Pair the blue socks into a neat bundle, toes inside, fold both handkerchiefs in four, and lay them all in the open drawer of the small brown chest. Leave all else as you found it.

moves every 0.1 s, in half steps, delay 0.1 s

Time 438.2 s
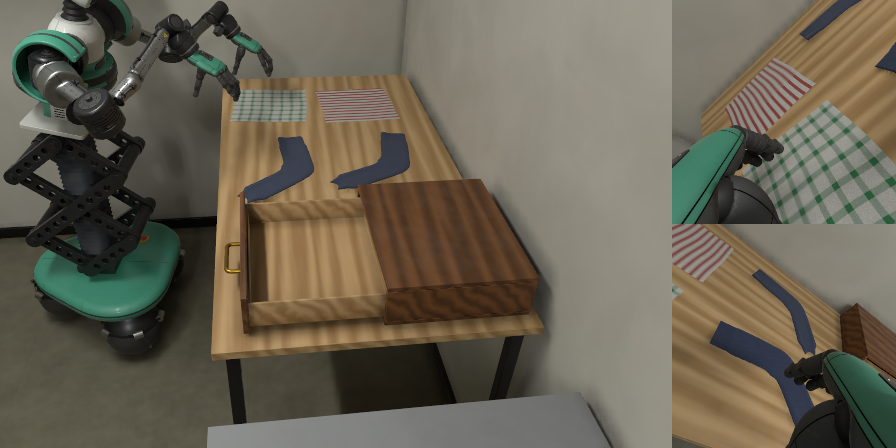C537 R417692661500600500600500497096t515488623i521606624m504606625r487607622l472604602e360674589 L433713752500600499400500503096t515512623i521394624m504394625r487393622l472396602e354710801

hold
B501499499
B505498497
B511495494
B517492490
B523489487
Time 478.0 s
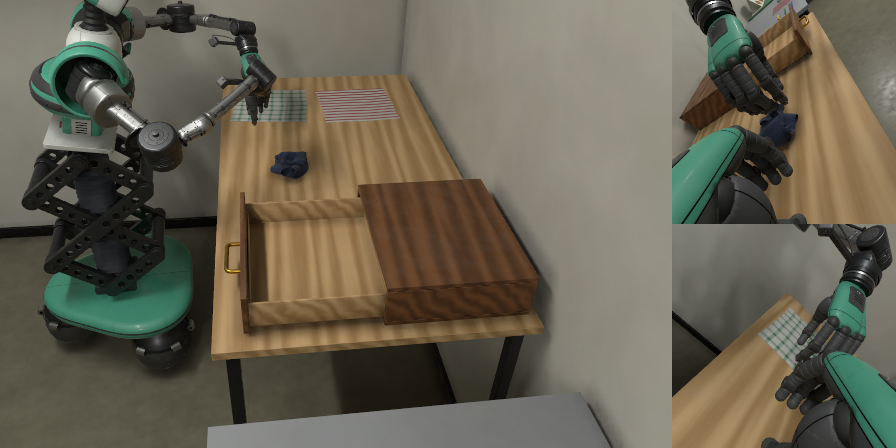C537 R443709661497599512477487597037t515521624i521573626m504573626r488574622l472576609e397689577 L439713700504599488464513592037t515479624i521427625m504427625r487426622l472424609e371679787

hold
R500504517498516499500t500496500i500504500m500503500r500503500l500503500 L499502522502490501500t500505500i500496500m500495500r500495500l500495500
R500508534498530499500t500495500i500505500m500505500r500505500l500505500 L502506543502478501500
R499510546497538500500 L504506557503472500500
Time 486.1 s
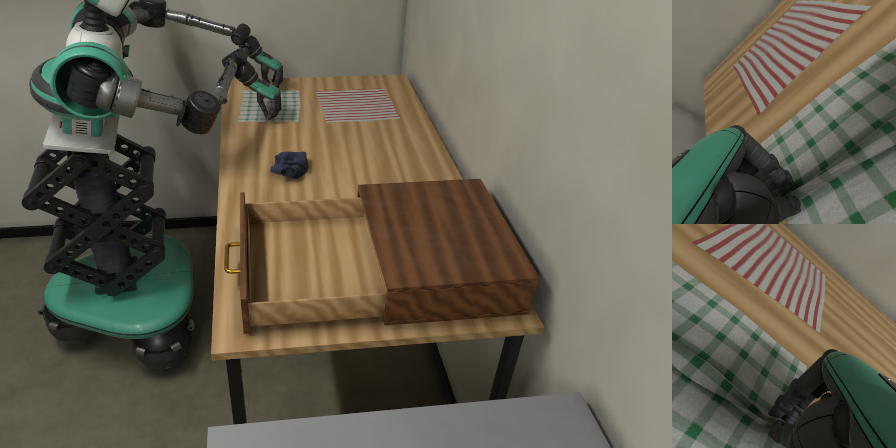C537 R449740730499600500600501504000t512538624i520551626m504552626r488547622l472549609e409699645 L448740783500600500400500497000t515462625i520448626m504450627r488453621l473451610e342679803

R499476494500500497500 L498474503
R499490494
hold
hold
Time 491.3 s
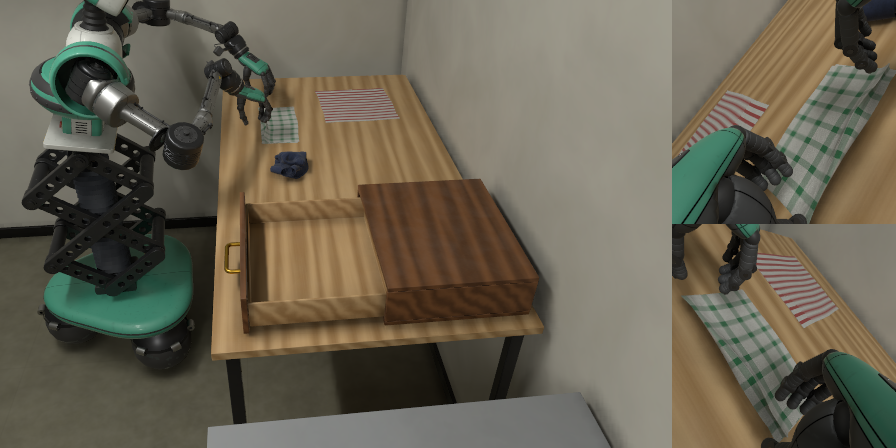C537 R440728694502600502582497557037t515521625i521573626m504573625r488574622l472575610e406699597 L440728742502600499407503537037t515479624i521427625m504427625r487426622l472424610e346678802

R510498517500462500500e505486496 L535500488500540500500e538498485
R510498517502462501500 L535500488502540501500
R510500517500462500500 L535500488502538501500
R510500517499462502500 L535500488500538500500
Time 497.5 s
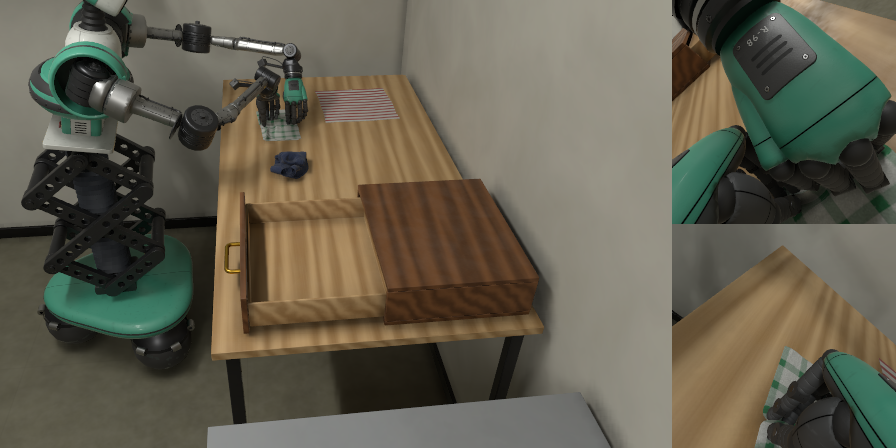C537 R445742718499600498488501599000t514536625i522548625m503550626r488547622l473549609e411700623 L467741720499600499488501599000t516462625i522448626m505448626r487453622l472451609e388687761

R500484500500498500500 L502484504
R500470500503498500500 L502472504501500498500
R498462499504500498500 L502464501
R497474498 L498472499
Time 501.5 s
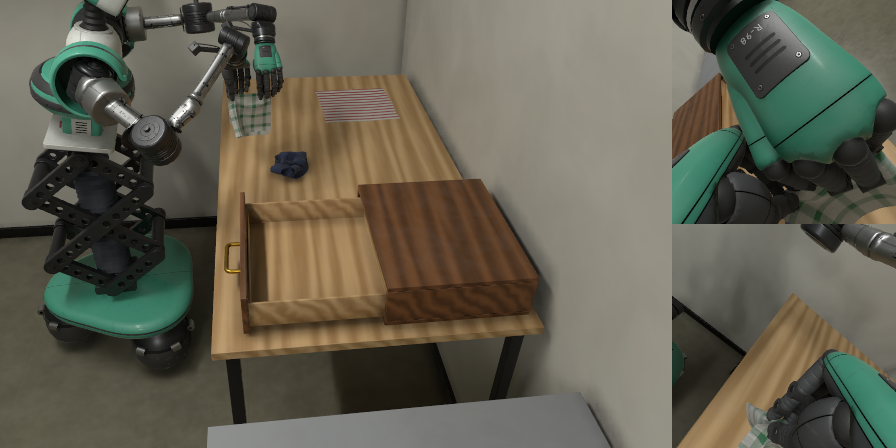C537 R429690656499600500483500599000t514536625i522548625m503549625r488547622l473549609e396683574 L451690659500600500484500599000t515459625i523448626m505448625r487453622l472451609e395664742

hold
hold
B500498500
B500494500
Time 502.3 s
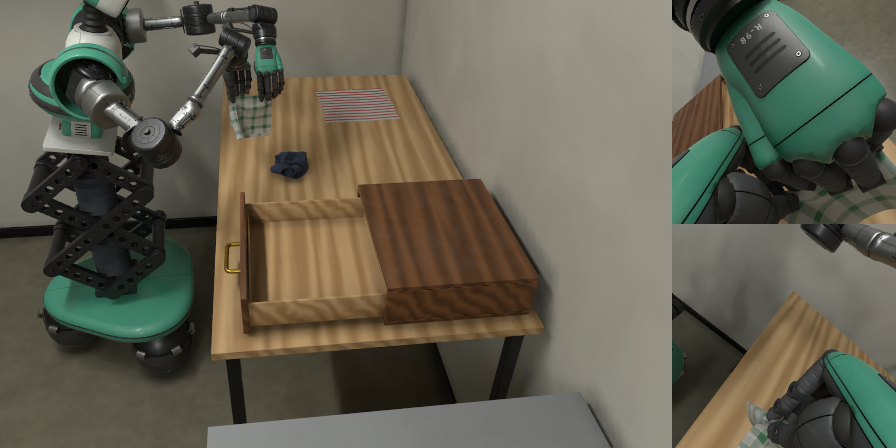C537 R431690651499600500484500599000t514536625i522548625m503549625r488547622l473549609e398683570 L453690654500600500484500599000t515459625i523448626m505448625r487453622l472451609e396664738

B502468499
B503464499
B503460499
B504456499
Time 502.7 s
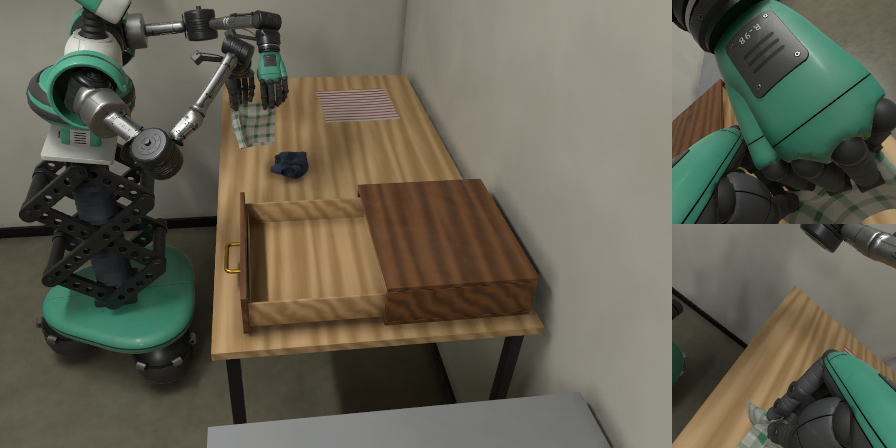C537 R434690638499600500484500599000t514536625i522548625m503549625r488547622l473549609e401683558 L456690641500600500484500599000t515459625i523448626m505448625r487453622l472451609e400664725

B504452499
B504448498
B504444498
B504441498
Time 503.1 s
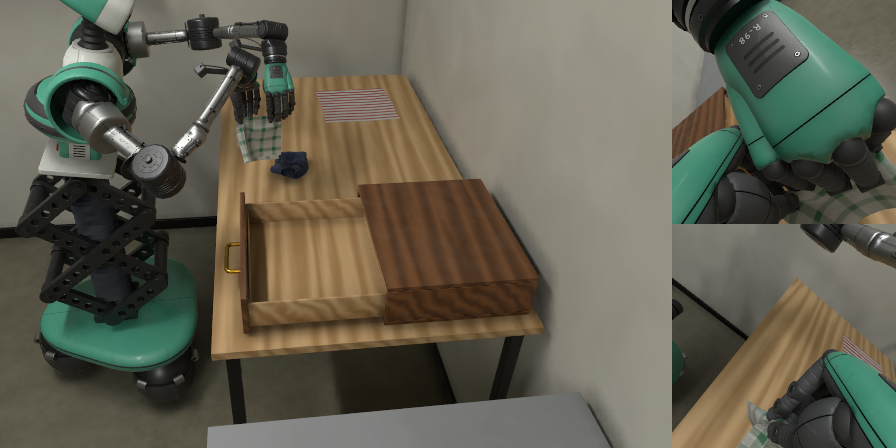C537 R440690618499600499484500599000t514536625i522548625m503549625r488547622l473549609e406683539 L462690621500600500485500599000t515459625i523448626m505448625r487453622l472451609e405664706

B505439499
B505436498
B505434498
B505433498
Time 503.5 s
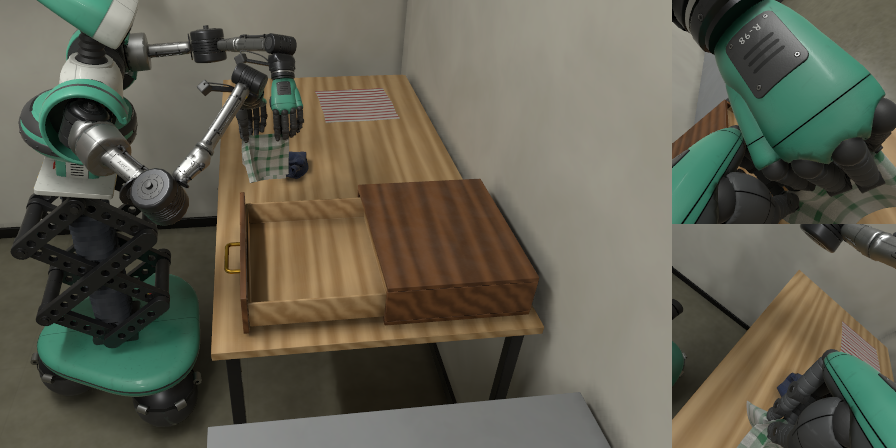C537 R446690596499600500485500599000t514536625i522548625m503549625r488547622l473549609e412683514 L468690599500600500485500599000t515459625i523448626m505448625r487453622l472451609e412664682

B506432498
B506430498
B505430498
B505430498
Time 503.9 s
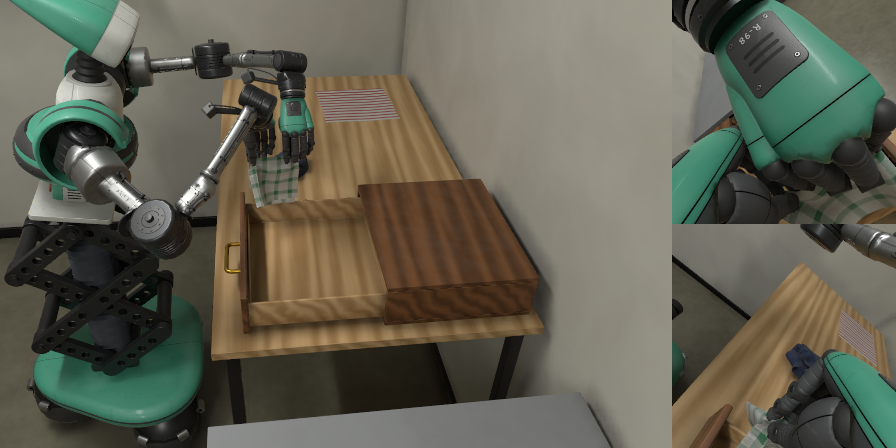C537 R454690564499600500485500599000t514536625i522548625m503549625r488547622l473549609e419683486 L476690567500600500486500599000t515459625i523448626m505448625r487453622l472451609e420664654

B505430498
B506430498
B505432498
B505433498
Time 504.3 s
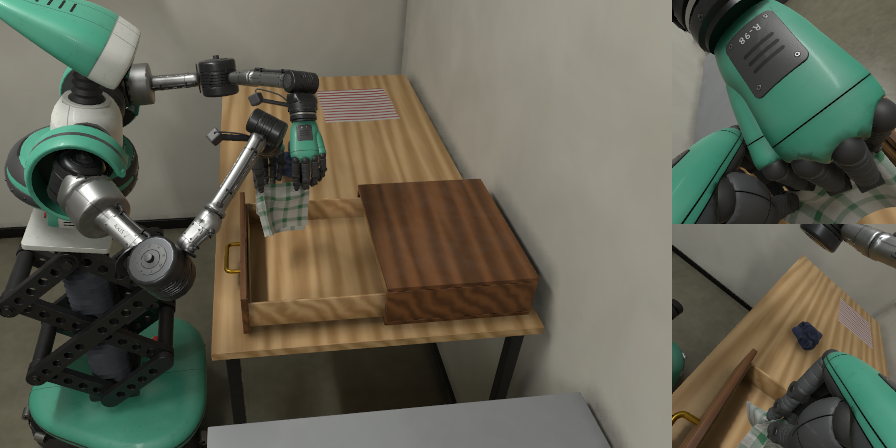C537 R461690535499600500486500599000t514536625i522548625m503549625r488547622l473549609e425683458 L483690538500600500486500599000t515459625i523448626m505448625r487453622l472451609e428664625

B505435498
B505437498
B505440498
B505442498
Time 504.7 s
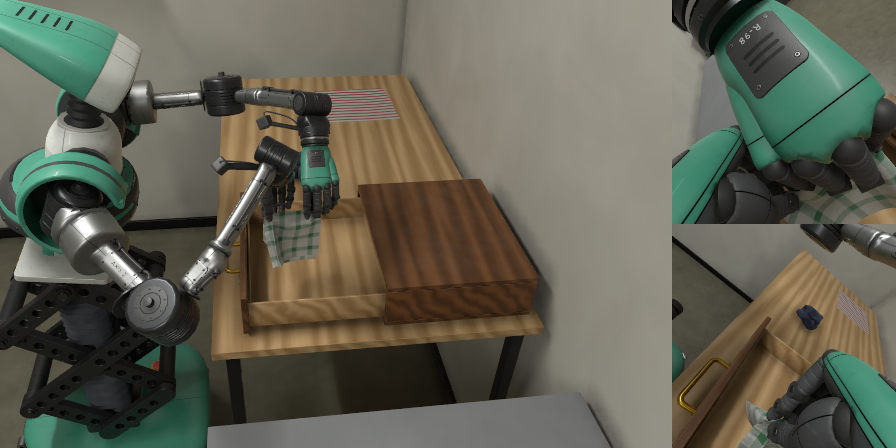C537 R468690509499600500486500599000t514536625i522548625m503549625r488547622l473549609e432683431 L490691511500600500487500599000t515459625i523448626m505448625r487453622l472451609e435664599

B504445498
B504448498
B504453499
B504457499
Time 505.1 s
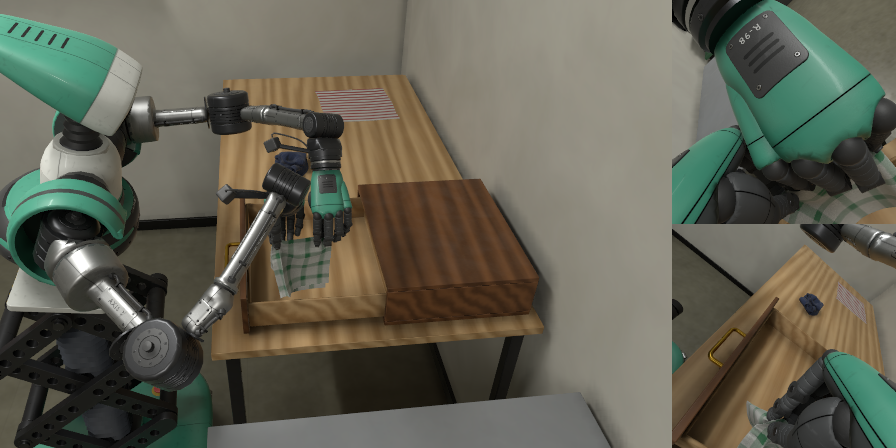C537 R473690486499600500487500599000t514536625i522548625m503549625r488547622l473549609e437683408 L495691489500600500487500599000t515459625i523448626m505448625r487453622l472451609e441664576

R499500504498500499500 B503461499
B502465499
R497498500 B502470499
B502474499
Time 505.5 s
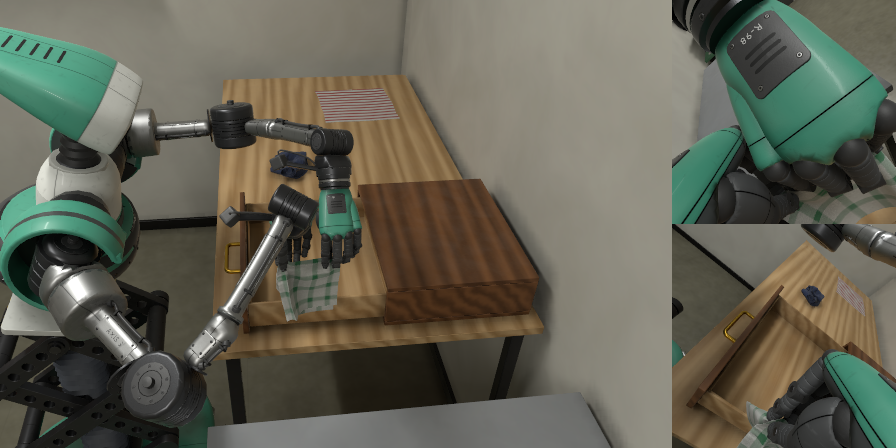C537 R477690471499600499487501599000t514536625i522548625m503549625r488547622l473549609e440683392 L499691473500600500488500599000t515459625i523448626m505448625r487453622l472451609e445664559

B502479499
B501485500
B501490500
hold
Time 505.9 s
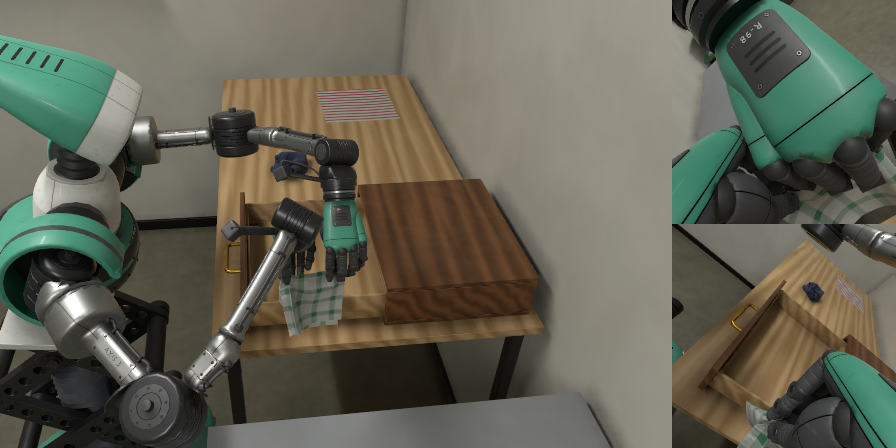C537 R479690463499600499487500599000t514536625i522548625m503549625r488547622l473549609e442683383 L501691465500600500488500599000t515459625i523448626m505448625r487453622l472451609e447664550

hold
hold
hold
hold
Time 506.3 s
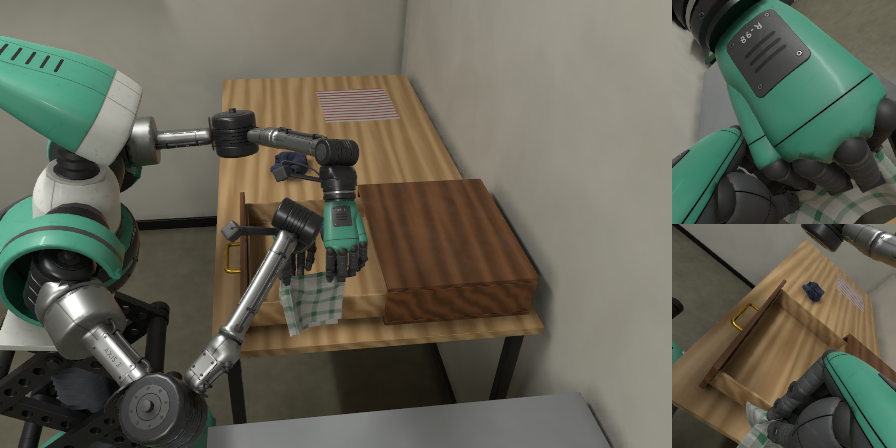C537 R479690463499600499487501599000t514536625i522548625m503549625r488547622l473549609e443683382 L501690465500600500488500599000t515459625i523448626m505448625r487453622l472451609e448664549

hold
hold
hold
hold
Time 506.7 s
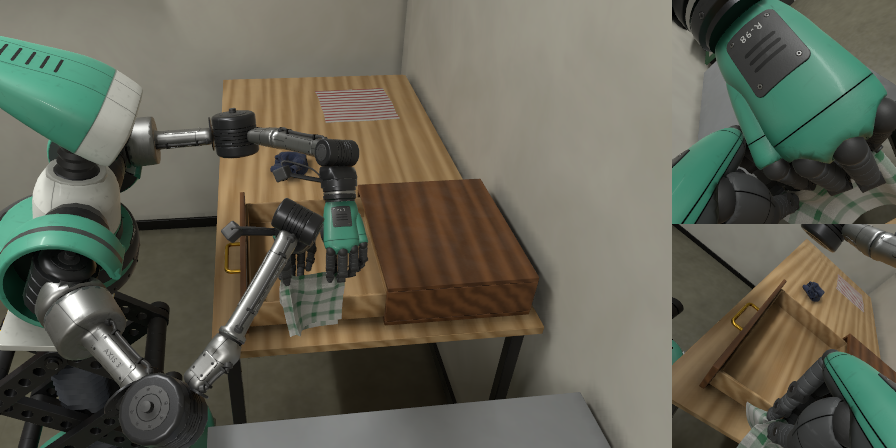C537 R479690462499600499487501599000t514536625i522548625m503549625r488547622l473549609e443683382 L501691465500600500488500599000t515459625i523448626m505448625r487453622l472451609e448664549

R493536510 L493534510
R486572520 L485568524
R483582542493500500500 L483580545493500500500
R485564560487502498500 L483562562487500498500
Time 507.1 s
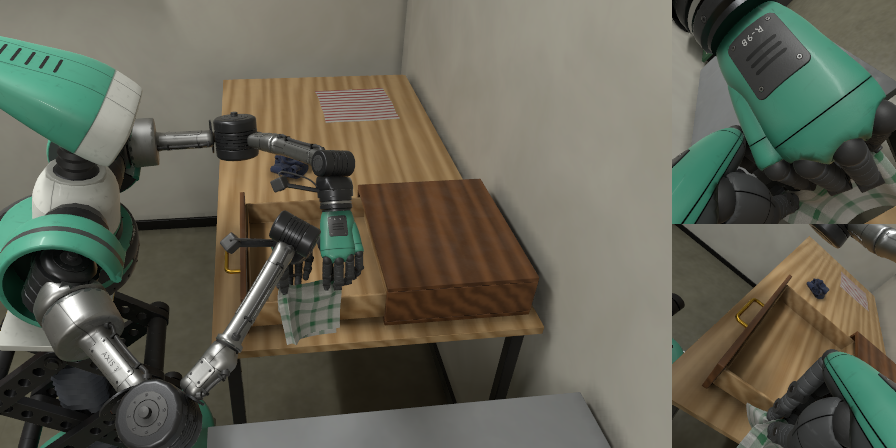C537 R477699465499600499488501599000t514536625i522548625m503549625r488547622l473549609e441686381 L499699468500600500488500599000t515459625i523448626m505448625r487453622l472451609e447668553

R485542580480500498500 L485542580480500498500e469550600
R485524590476500495500 L487524591475500497500
R486516593473500496500 L488516594474500499500
R487516591473500496500 L489516592474500499500
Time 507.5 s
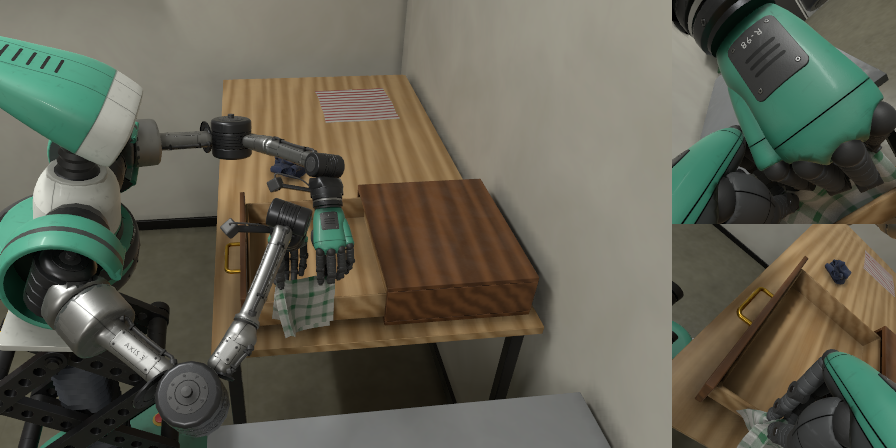C537 R475707479501599486488514598000t514536625i522548625m504549625r488547622l473549609e450689392 L497707481502599487488513598000t515459625i523448626m505448625r487453622l472451609e441679573

R487518588475500497500 L489518588475500497500
R487520584478500497500e541482598 L491520586475500497500e441538563
R488526580479500495500 L490526581480502498500
R490532574481500496500 L491532575481502499500
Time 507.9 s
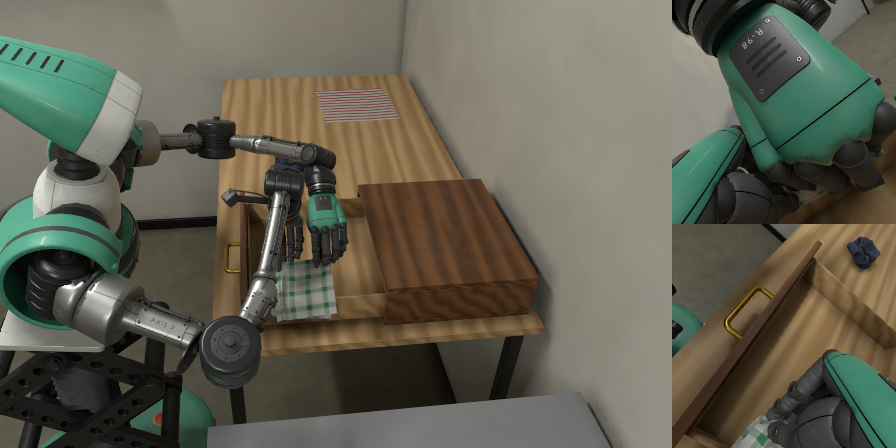C537 R472712498503594467488533594000t514536625i522548625m503549625r488547622l473549609e461687413 L494711501504595468488533594000t515459625i523448626m505448625r487453622l472451609e429689588

R491542565484500498500 L491542565486500500500
R492548556488500499500 L494548557488500499500
R494552547494500498500 L495552548493500500500
R494552540 L494552543494500501500
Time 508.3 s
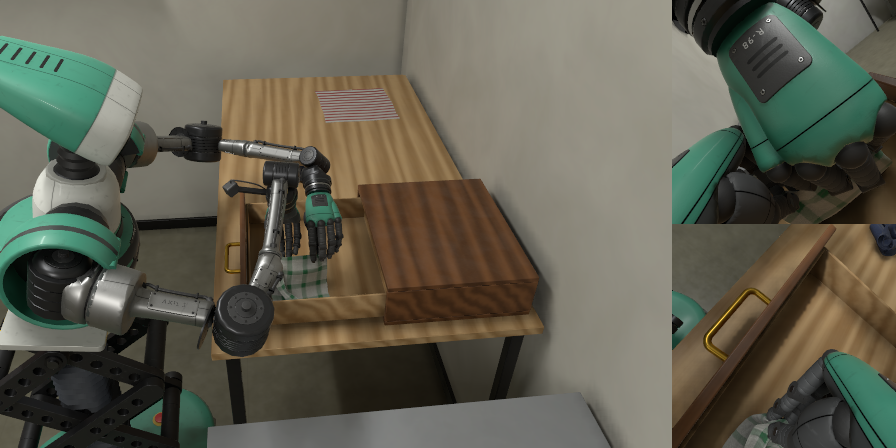C537 R471719510504590457489543589000t514536625i522548625m503549625r488547622l473549609e464687430 L493718512505591459489541590000t515459625i523448626m505448625r487453622l472451609e419696595

R495552535500500500500 L495550535497500500500
R495548531m501494497 L497548532m500507497e484510508
R495542528t503518493i498494497m501499498r499504500l499504501 L496542529t502485493i497508496m500502498r500496500l499496501e487506508
R494536525t502504498i499507501m500509500r499514501l498509501 L496536527t501500498i499494500m500493499r500489500l499488501e488506506
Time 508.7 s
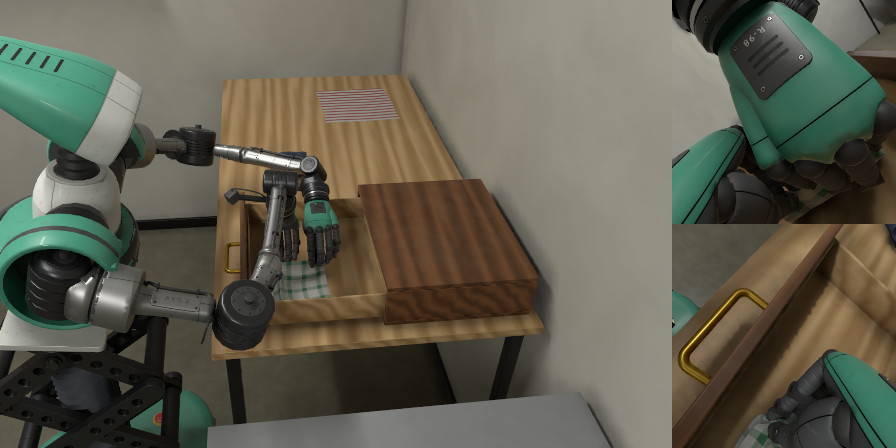C537 R470730518504589455489545589000t514536625i522548625m504549625r488547622l473549609e463690437 L492730521505590456489544589000t515459624i523448626m504448626r487453622l472451609e414700597

R498520516t501493499i500515500m500513500r500516500l499515501 L497520518t500511500i499486500m500487500r500484501l501486500
R498506506t501489500i500513499m500514500r501511500l500512500 Lt500514501i500487500m500487501r501489500l501487500
R500500500i500513499m500510500r501508499 Lt500513501i499492499r500491500l501493499
Rt500495501i500506500m500505500l501506499 Lt500506500m500497500l500495500
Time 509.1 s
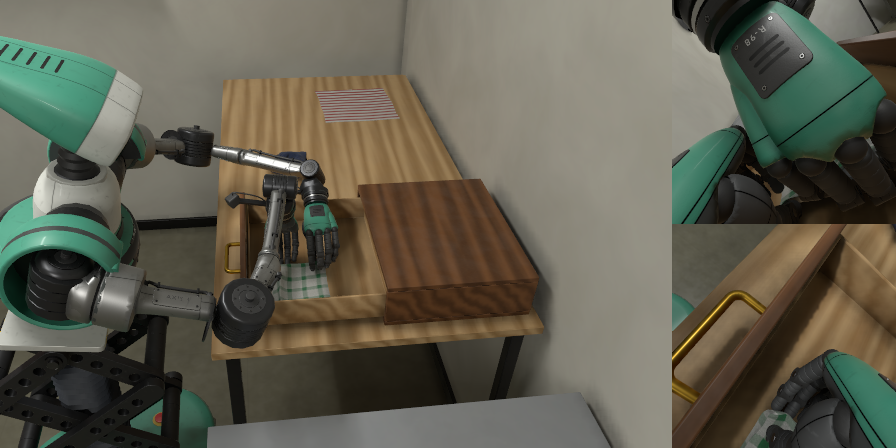C537 R469734521504590456489545589017t515531624i521562625m504563625r488562622l472563610e462692440 L491734524505590456489544589019t515469624i521435626m504435626r488438622l472436610e412700598

Ri500502500m500501500 Lt500501500
Ri500499501 Ll500498500
Rl500501500
R500498500
hold
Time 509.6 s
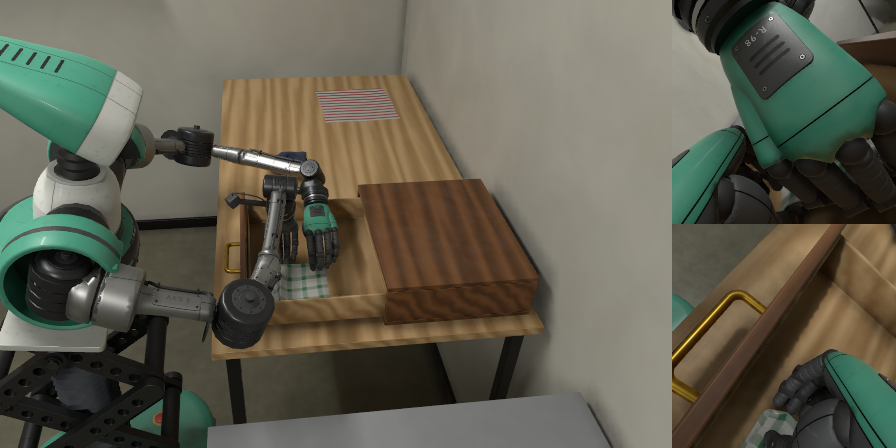C537 R469734521504590456489544589023t515528625i521565626m504566625r488566621l473568609e462693440 L491734524505590457489544589022t515472624i521434625m504434625r487434622l472432609e412700598

hold
R499488519503500500500t500498500i500503500m500503500r500502500l500503500 L499488519503500500500t500503500i500498500m500498500r500497500l500497500
R497474535507500500500i500502500m500502500l500502500 L497476535507502500500i500497500m500497500l500496500
R498456538514500500500t500495500i500505500m500505500r500505500l500505500 L499456536516502502500t500505500i500495500m500495500r500495500l500495500
R497442525522500503500t500498500i500501500m500501500r500502500l500501500 L499442526522500503500t500502500i500498500m500498500r500498500l500498500
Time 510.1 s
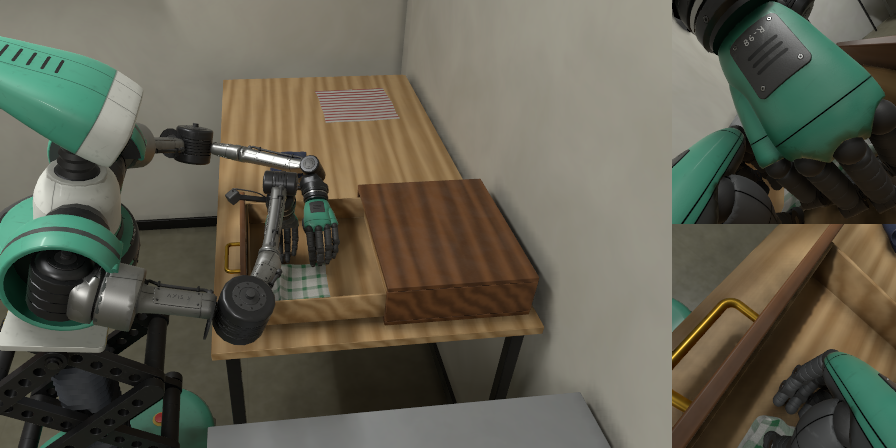C537 R469733523504590457489543590025t515527625i521567626m504567625r488567621l472569609e462692442 L491732526505591458489542590025t515473624i521433625m504433625r487433622l472431609e412699600

R498428506529500504500t500495500i500505500m500505500r500505500l500505500e505488469 L497428518529500504500t500504500i500496500m500496500r500496500l500496500
R502424487532500503500t500499500i500501500m500501500r500501500l500501500 L497424518532500503500i500498500m500498500
R507422463532500503500t500497500i500504500m500503500r500503500l500503500 L498422528532500503500t500503500i500497500m500497500r500497500l500497500
R508428444531500505500l500502500 L496428544531500505500
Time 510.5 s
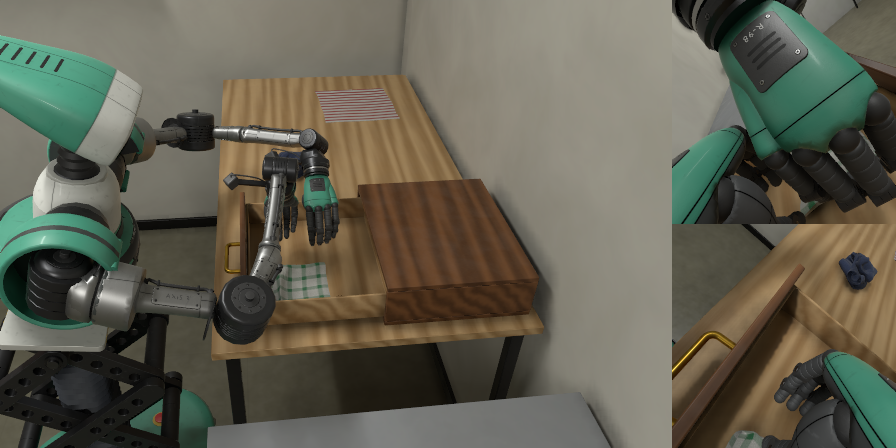C537 R469718528503597476488525596034t515522625i521571626m504572625r488572621l472574609e463689437 L491718533503597476489524597034t515478624i521428625m504428625r487428622l472426609e415689601

R510430431530500506500 L495430553529500504500
R508438430527500504500 L494436554527500504500
R506462453516500502500 L495460535518500503500e505466503
R501486481 L498484513
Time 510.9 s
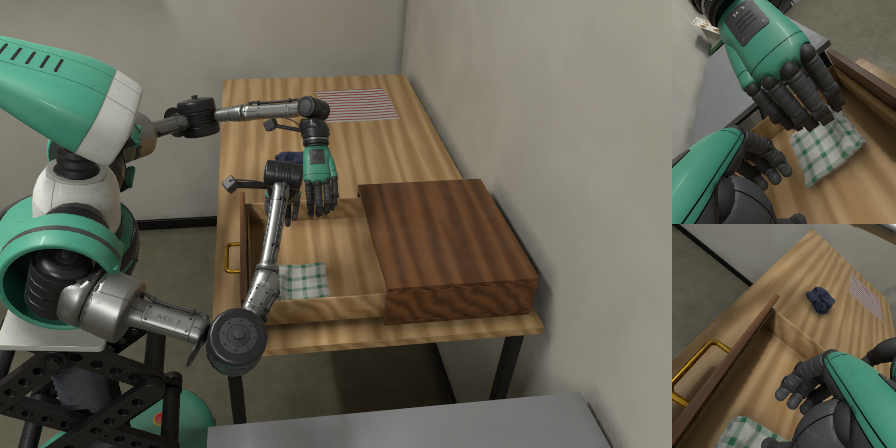C537 R471704516500600497488503599037t515521625i521573626m504573625r488574621l472576609e461692420 L489705544500600497488503599037t515479624i521427625m504427625r487426622l472425609e417680602

R500500500499500502500 L500500503
hold
hold
hold
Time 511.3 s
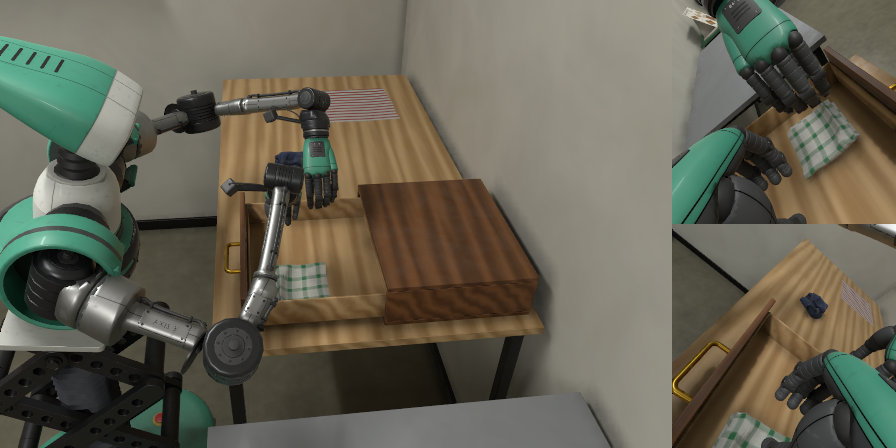C537 R471703513500600499488501599037t515521625i521573626m504573625r488574621l472576609e461692418 L489703546500600500488500599037t514479624i521427625m504427625r487426622l472425609e417678602

B500501500
B501505500
B502511501
B503517501
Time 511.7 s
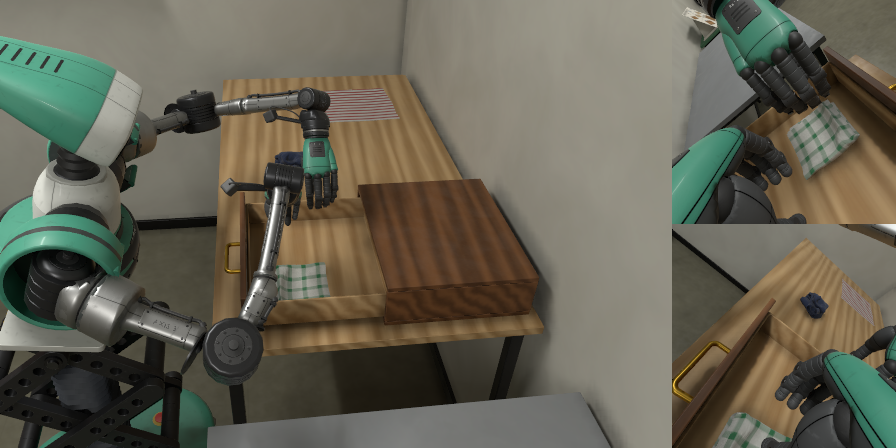C537 R471703514500600499488501599037t515521625i521573626m504573625r488574621l472576609e461692419 L489703546500600500488499599037t514479624i521427625m504427625r487426622l472425609e417678603

B504523502
B505528502
B505533503
B506538503
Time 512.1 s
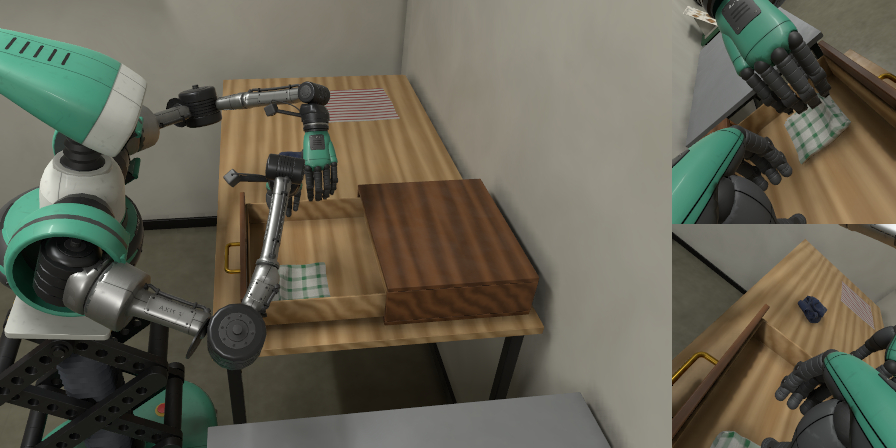C537 R471703523500600499488501599037t515521625i521573626m504573625r488574621l472576609e461692428 L489703555500600500488500599037t514479624i521427625m504427625r487426622l472425609e417678612

B507544503
B508549503
B509553504
B510557504
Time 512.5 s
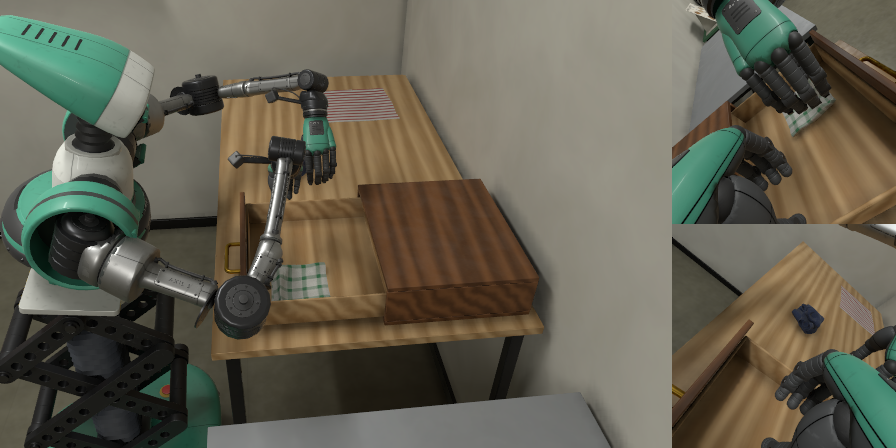C537 R471703542500600499487501599037t515521625i521573626m504573625r488574621l472576609e461692446 L488703574500600500487500599037t515479624i521427625m504427625r487426622l472425609e416678630

B510561504
B510564504
R499498502 B511567505
B512570505
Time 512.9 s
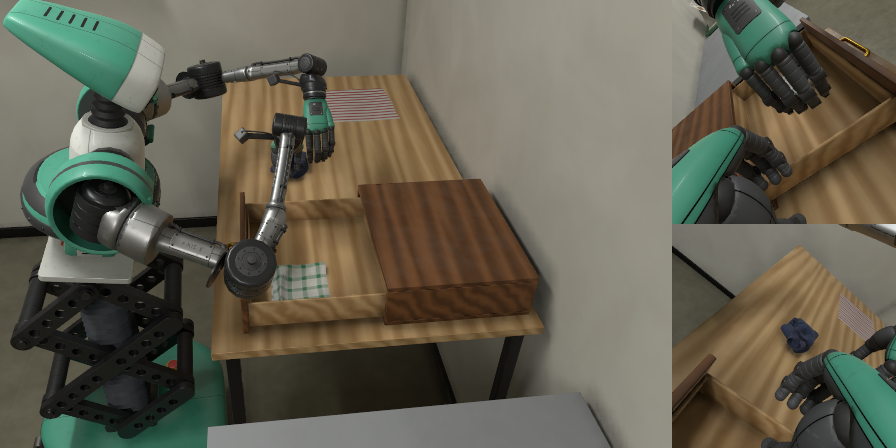C537 R470703565499600499486501599037t515521625i521573626m504573625r488574621l472576609e462692473 L488703597500600500486500599037t514479624i521427625m504427625r487426622l472425609e414678656

B512573505
B512574505
B512575506
B512576506
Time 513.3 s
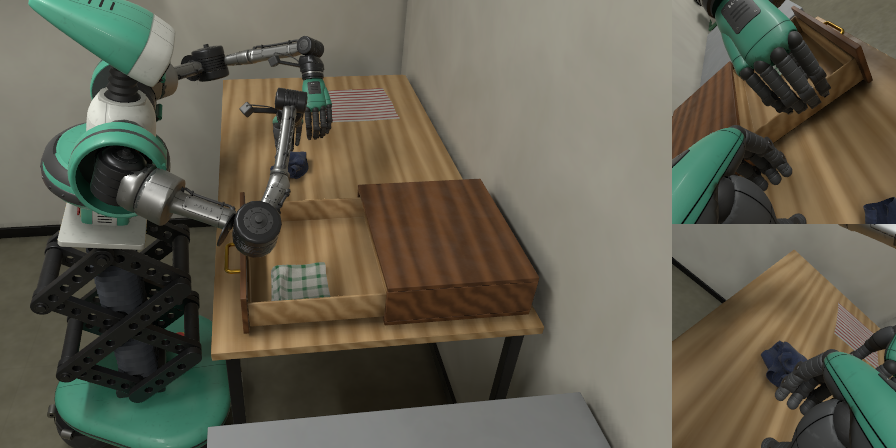C537 R469703600500600499484501599037t515521625i521573626m504573625r488574621l472576609e462692504 L486703633500600500484500599037t514479624i521427625m504427625r487426622l472425609e412678687

B512577505
B513577505
B513577506
B513576506
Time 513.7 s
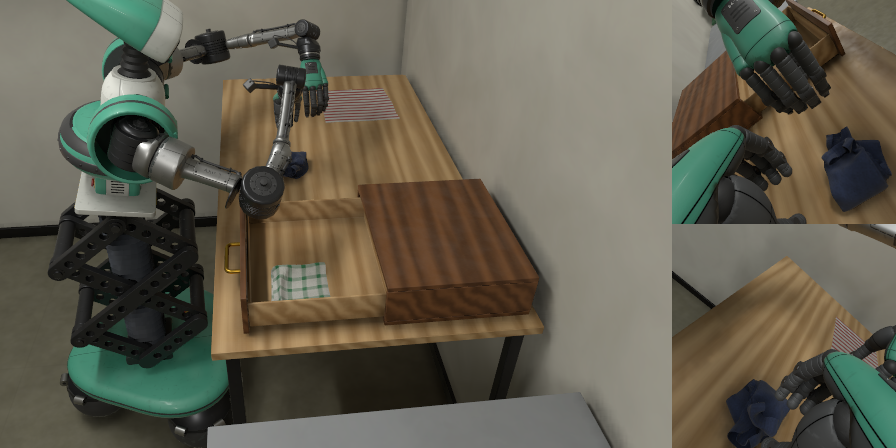C537 R467703633500600499483501598037t515521625i521573626m504573625r488574621l472576609e462692538 L483703667500600500483500599037t515479624i521427625m504427625r487426622l472425609e408678719

B512574505
B512572505
B511570505
B511568505
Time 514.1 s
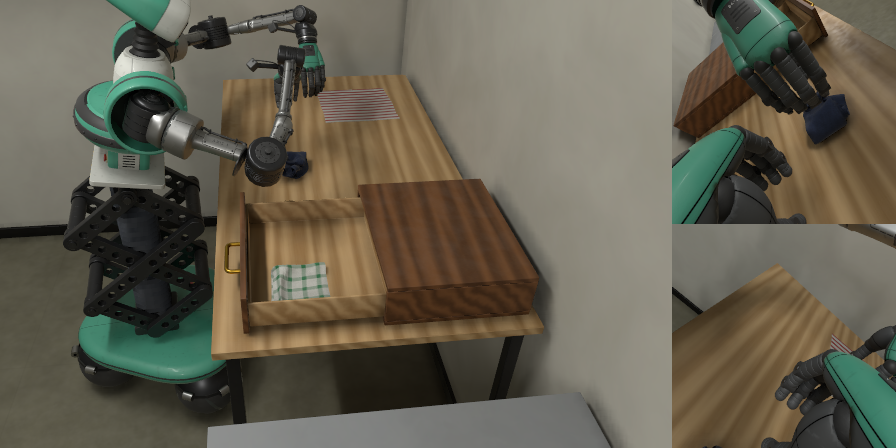C537 R465703667500600499481501598037t515521625i521573626m504573625r488574621l472576609e461692570 L481703700500600500481500598037t514479624i521427625m504427625r487426622l472425609e405678751

B510565504
B510562504
B510558504
B509553504
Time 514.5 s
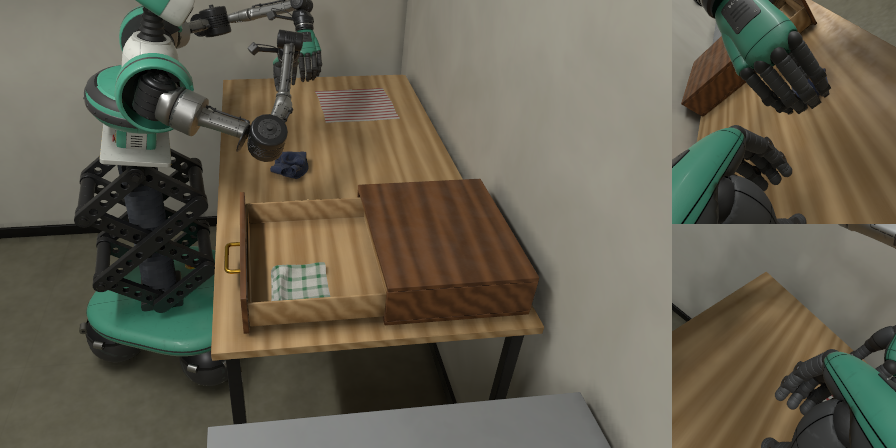C537 R462703695500600499480501598037t515521625i521573626m504573625r488574621l472576609e460692599 L478703729500600500480500598037t514479624i521427625m504427625r487426622l472425609e401678779

B508548504
B507544503
B507540503
B506534502
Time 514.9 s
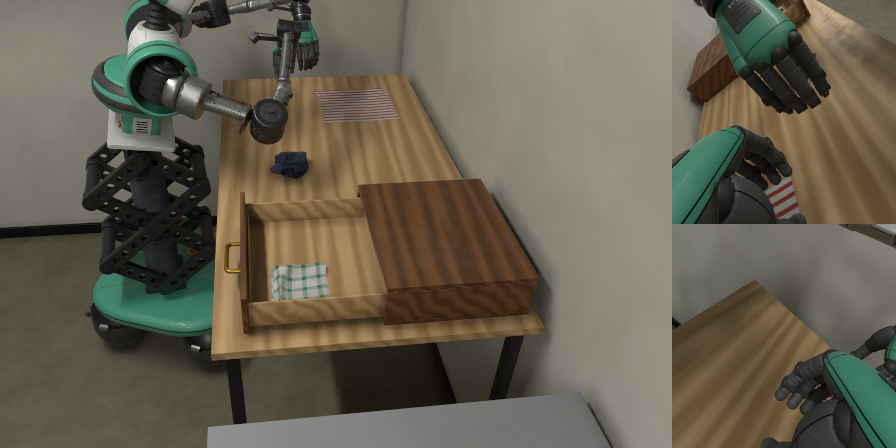C537 R460703717500600499479501598037t515521625i521573626m504573625r488574621l472576609e459692621 L475703751500600500479500598037t515479624i521427625m504427625r487426622l472425609e398678800

B505529502
B504523502
B503518502
B502511501
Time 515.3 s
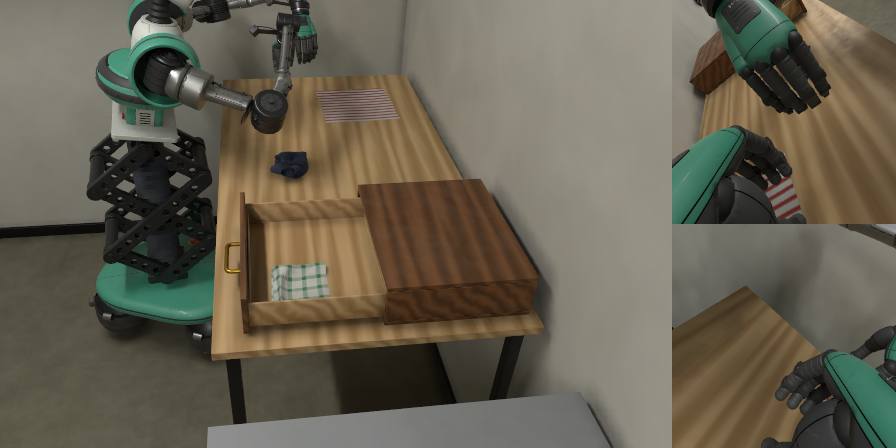C537 R459703731500600499478501598037t515521625i521573626m504573625r488574621l472576609e458692634 L474703764500600500478500598037t514479624i521427625m504427625r487426622l472425609e396678813

B501506500
hold
hold
hold
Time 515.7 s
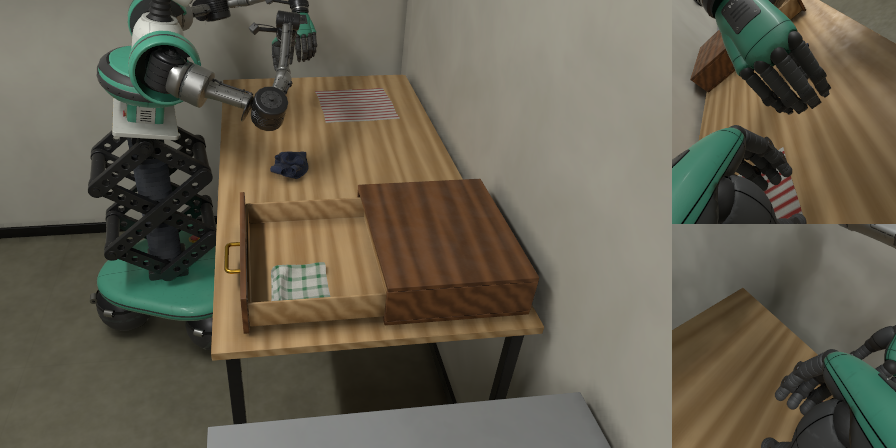C537 R458703734500600499478501598037t515521625i521573626m504573625r488574621l472576609e458692638 L473703768500600500478500598037t514479624i521427625m504427625r487426622l472425609e396678817

hold
hold
R519506501500516500500t500497500i500502500m500503500r500503500l500502500 L511506505500486500500t500504500i500497500m500497500r500496500l500496500
R537514499500532500500t500495500i500504500m500505500r500505500l500505500 L523512509500472500500t500505500i500495500m500495500r500495500l500495500
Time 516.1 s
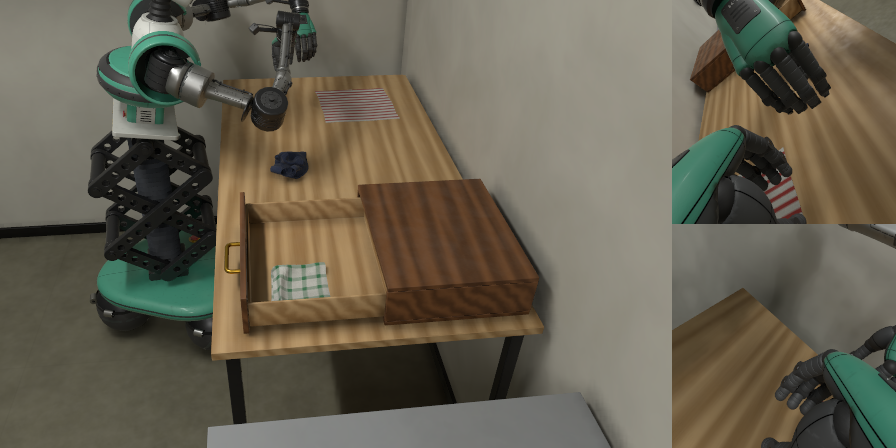C537 R458703734500600499478501598037t515521625i521573626m504573625r488574621l472576609e458692638 L473703767500600500478500598037t514479624i521427625m504427625r487426622l472425609e396678816

R548518497500538500500l500504500 L528518512500464500500m500496500
R547516499500538500500 L528518512500464500500
R546516501500540500500 L528516512501464498500
R546518501498540499500 L530516514501464498500
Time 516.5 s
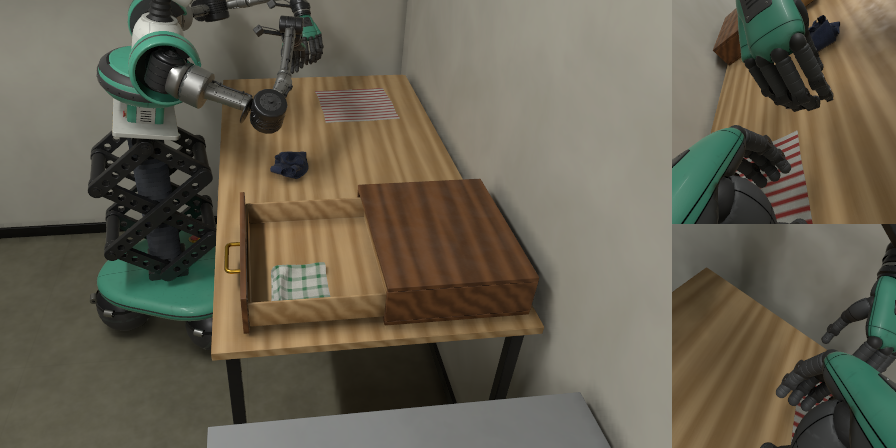C537 R467706734499600499502501600046t515517625i521577626m504578625r488578621l472580609e457693635 L478706770499600500457500590046t514484624i521422625m504422625r487422622l472420609e395679817

R547518499500540497500 L528516512501464498500
R547516499501540498500 L528516512500464500500
R547516499501538498500 L528516512498464499500
R546518501500538500500 L529518511500464497500
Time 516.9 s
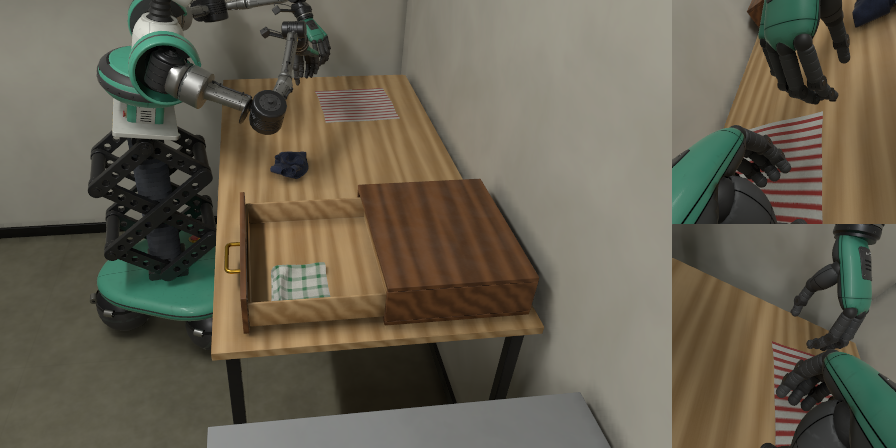C537 R477710734499600499531501595046t515516625i521577626m504578625r488578621l472580609e457693634 L484709772499600500435499576047t514484624i521422625m504422625r487422622l472420609e394680817

R546518501498538499500 L528518512501464498500e499494502
R546516501498540499500 L528516512501464498500
R547516499500540497500 L530514514501464498500
R544518499501540498500 L529516511500464500500
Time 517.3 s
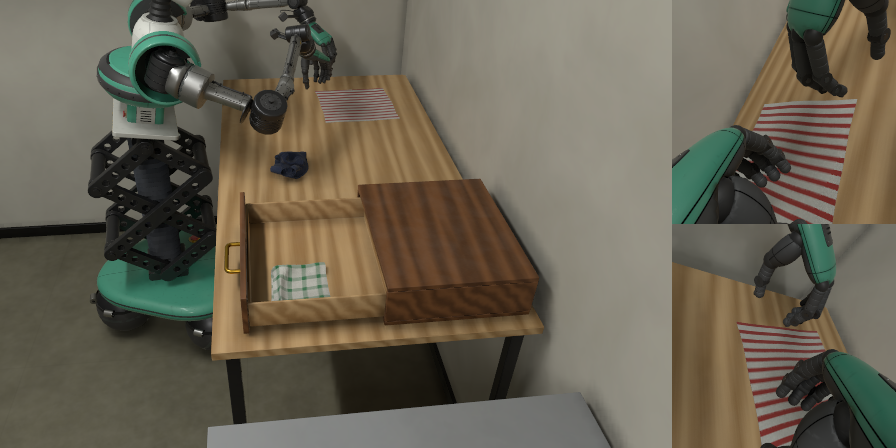C537 R487713734499600499556501583046t515516625i521577626m504578625r488578621l472580609e457693636 L490713775500600500418500557047t514484624i521422625m504422625r487422622l472420609e394679817

R544518499500538500500 L529516511500464500500
R546516501500538500500 L528516512501464498500
R546516501498538499500e504494522 L528516512501464498500
R547516499500540497500e504492522 L528516512501464498500
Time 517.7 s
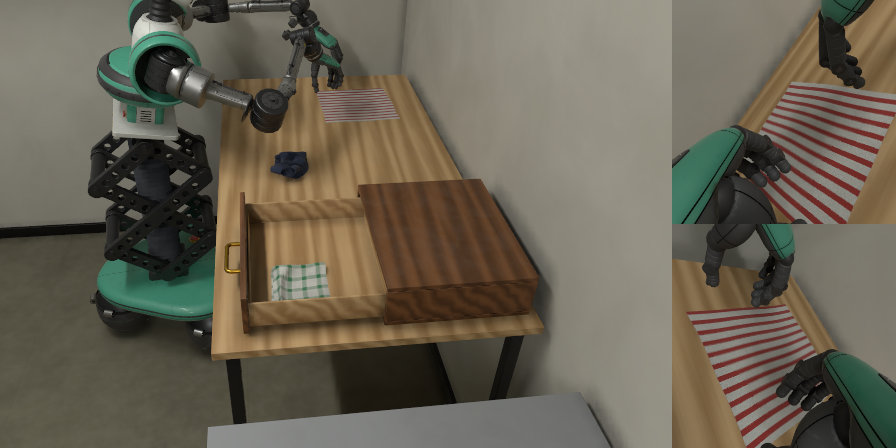C537 R496717734499600499577501564046t515516625i521577626m504578625r488578621l472580609e458694640 L497717777499600500406499534047t514484624i521422625m504422625r487422622l472420609e396680816

R547516499500540497500 L529516511500464500500
R547518499501540498500 L529518511500464500500
R550522501500538500500 L532520513501464498500
R556524500498538499500 L537526517501466498500
